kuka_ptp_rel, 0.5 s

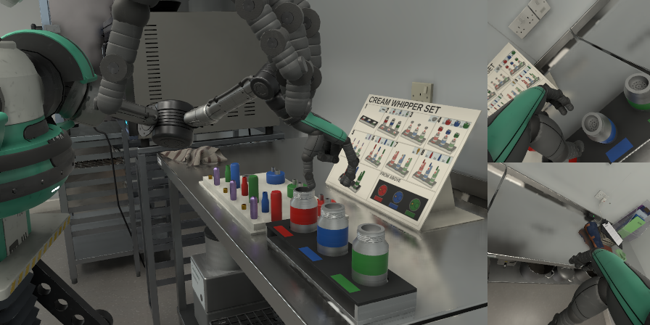R joints 121 95 -73 121 -90 101 -146, 340 -405 397, -1 0 -100, 98 -19 -1, 96, tips 15 -12 123, 21 106 124, 4 106 125, -13 107 122, -28 104 102. L joints 61 36 -52 104 35 -93 56, 550 140 171, 0 1 -100, -99 -16 0, 52, tips 15 -13 124, 24 -80 125, 7 -81 126, -10 -41 63, -22 -39 58. Torso joints 344. Base. Camera 351 -692 426, 5 97 -25, 100 -6 -3

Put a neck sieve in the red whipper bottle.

R: PTP_REL {A1 -0.12, A2 0.24, A3 -0.15, A4 -0.06, A5 -0.06, A6 -0.27, A7 -0.24}
L: PTP_REL {A1 -7.89, A2 18.79, A3 7.99, A4 6.92, A5 7.74, A6 6.89, A7 -3.23}
L: GRIP(52.7)
L: SET_ring({ring_x 0.0, ring_y 0.6, ring_z 2.4})
L: SET_little({little_x 0.7, little_y 0.0, little_z 1.2})
